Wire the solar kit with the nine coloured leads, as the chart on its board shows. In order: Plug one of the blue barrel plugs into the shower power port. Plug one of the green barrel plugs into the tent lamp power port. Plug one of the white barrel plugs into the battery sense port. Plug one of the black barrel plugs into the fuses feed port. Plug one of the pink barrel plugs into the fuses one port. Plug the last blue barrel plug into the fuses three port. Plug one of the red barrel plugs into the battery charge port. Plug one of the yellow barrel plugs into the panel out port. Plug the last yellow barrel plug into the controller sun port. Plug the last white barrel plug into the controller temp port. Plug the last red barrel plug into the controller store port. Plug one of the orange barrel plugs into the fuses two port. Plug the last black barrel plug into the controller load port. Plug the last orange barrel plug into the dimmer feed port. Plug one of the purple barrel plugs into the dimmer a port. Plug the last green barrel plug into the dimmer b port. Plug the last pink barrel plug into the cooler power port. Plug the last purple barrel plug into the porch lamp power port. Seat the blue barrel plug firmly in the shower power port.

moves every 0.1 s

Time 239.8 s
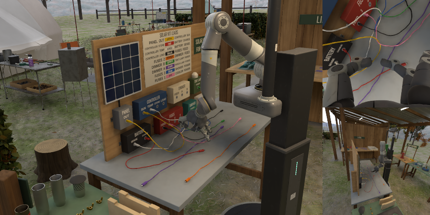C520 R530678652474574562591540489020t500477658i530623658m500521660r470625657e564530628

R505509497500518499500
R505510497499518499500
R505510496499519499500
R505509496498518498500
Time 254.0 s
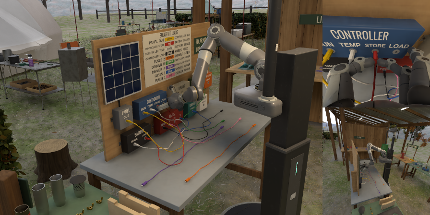C520 R491659698431546556563501577005t500483659i530595677m500512661r470595676e578553712

R492500507
hold
hold
hold
hold
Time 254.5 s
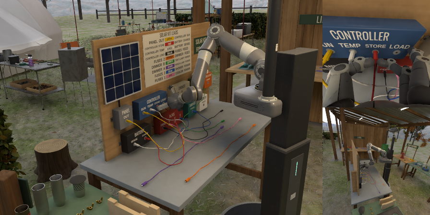C520 R491659698431546556563501578005t500483659i530595677m500512661r470595676e578554712

hold
hold
R493499508
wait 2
R496499505t500511494m500483490
R499499503t500499500m500499500
R500499502t500498500m500501500
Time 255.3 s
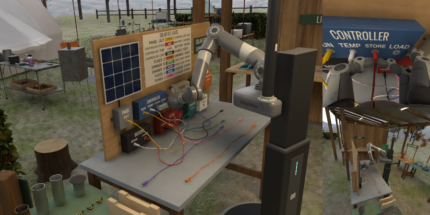C520 R491659698431545556563500577005t500482659i530595677m500511661r470595676e578554712

R500499502500500500500t500497500m500503500
Rt500496500m500505500
R501499500t500492500i500509496m500510500r500508496
R502498499i500517491m500508499r500516491
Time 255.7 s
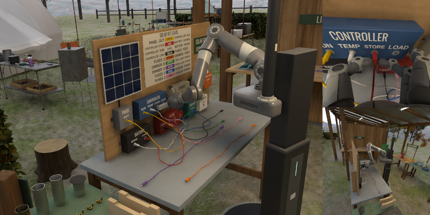C520 R491659699431545556563501577017t500477659i530599675m500518661r470598674e578553712

R504496498t500498499i500521487m500505499r500517491
R508494498i500519487r500516490
R514494500499501499500t500502499r500513491e509493503
R523496502496504497500i500509492r500511491
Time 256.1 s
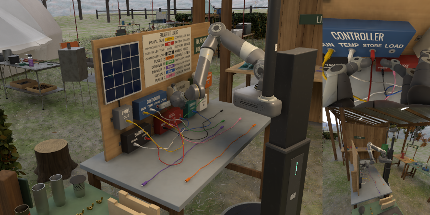C520 R496656698432547557564501577021t500476658i530620661m500521660r470618663e580551713

R531498504494506496500r500508493
R538501505493509494500i500504497r500505496
R544505506491511492500e520483501
R546509508491512492500r500501499e521485503
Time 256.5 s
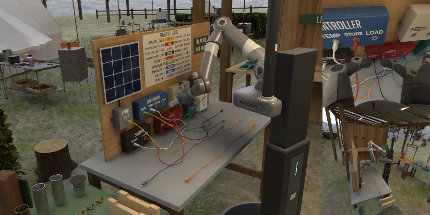C520 R514658701446560559575503567020t500477658i530625657m500521660r470625657e588543713

R546510509491513491500e520486502
R545511509491513491500e519487501
R544512508491514491500r500504496e517489501
R543512508492515491500r500505496e514491501
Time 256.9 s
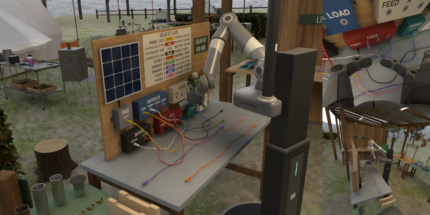C520 R535663705466573559587500550020t500477658i530625657m500521660r470621660e597538714

R543512509493515491500e514494502
R543513509493515492500e514495503
R543513509493515492500r500501499e513496503
R544513510494516492500e512498504
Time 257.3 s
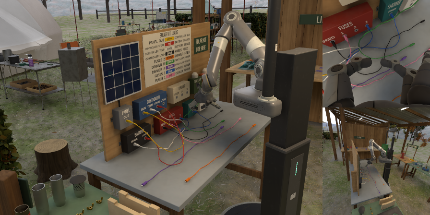C520 R552668709486581556595494532020t500477658i530625657m500521660r470625657e603535716

R544513509495516493500e512500505
R544513509495516493500e512502506
R546514510496517494500e513503507
R547514510497517495500e514504508
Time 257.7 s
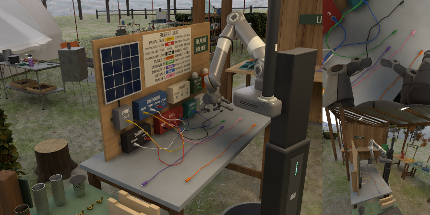C520 R575675714510586550599486505020t500477658i530625657m500521660r470625657e609536719

R547514510497517495500e516505508
R547514510497517496500e518506509
R547514510498517498500e521506509
R548513510499516499500e525507509
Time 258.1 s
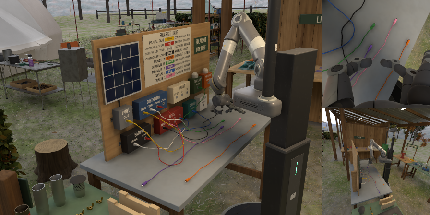C520 R594681718524587543597481483020t500477658i530625657m500521660r470625657e618538723

R548513509499516499500e528507509
R548514509499516500500e532507508
R547514510500515501500e536507507
R548514510501514502500e540507506
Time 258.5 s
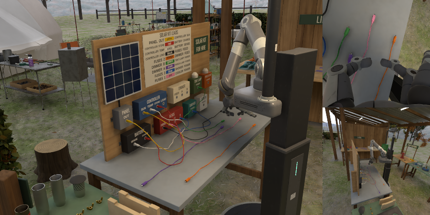C520 R618688723534587535589482458020t500477658i530625657m500521660r470625657e633541727

R548514509500513503500e543506502
R547514509500512504500e545506498
R544514509501511504500e544507497
R538515507501509503500e540509497
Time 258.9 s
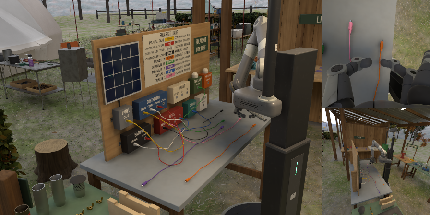C520 R638695727535589529581487442020t500477658i530625657m500521660r470625657e653544727

R532516506500508503500e534511497
R524516505500505502500e526512499
R516515503500503501500
R508513501
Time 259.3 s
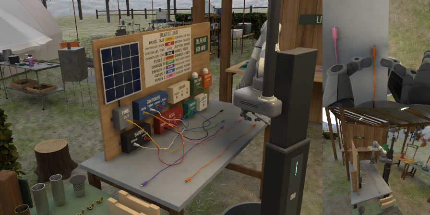C520 R648702729534590526577489437020t500477658i530625657m500521660r470625657e664550727

R502511501
R500506500
hold
hold
hold
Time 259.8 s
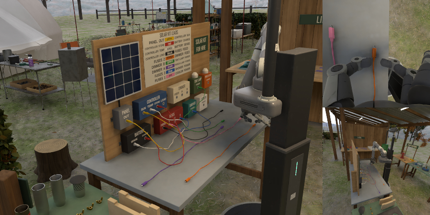C520 R648704729534590526577489437020t500477658i530625657m500521660r470625657e665553728

hold
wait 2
R500504501
R501508502
R502511503
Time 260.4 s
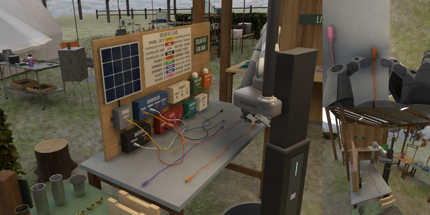C520 R648706730534590526577489437020t500477658i530625657m500521660r470625657e665555729

R502513502501500500500
R500513501e505516505
R500511501
R500508500
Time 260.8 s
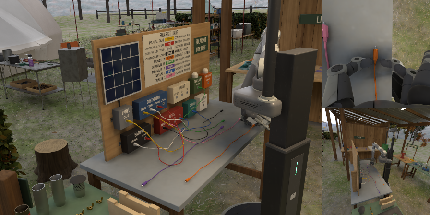C520 R648711730534590527576490436020t500477658i530625657m500521660r470625657e666561731

R500505500
hold
hold
Rt500503501m500496500
Rt500504501m500495500
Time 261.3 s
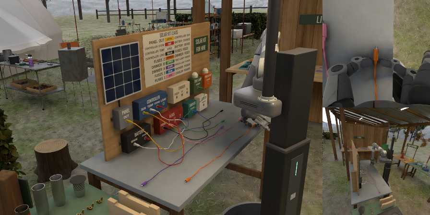C520 R648712731534590527577490437019t500477657i530625657m500520660r470625657e666563732

Rm500495500
Rt500504500m500495500
Rt500503500m500495500
Rt500503500m500495500
